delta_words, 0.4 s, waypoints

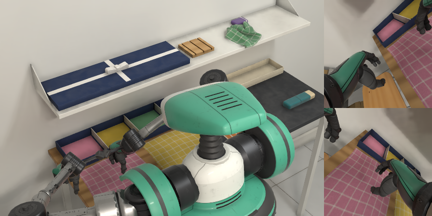R -161 1280 1340, 0 100 0, -54 0 84, 50, tips 15 14 125, 24 79 126, 6 79 126, -10 41 66, -22 39 59. L -320 1281 1238, 1 100 -1, 52 -1 -85, 50, tips 15 -14 124, 24 -79 125, 6 -79 125, -10 -40 66, -22 -39 59. Base. Camera 2119, 0 60 80, 100 0 0

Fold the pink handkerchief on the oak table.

R away 1 tipaway 0 open 1t500500500i500500500m500500500r500500499l500500500 L right 1 up 1 tipaway 0 close 1t500500500m500500500r500500500l500500500 B485426501
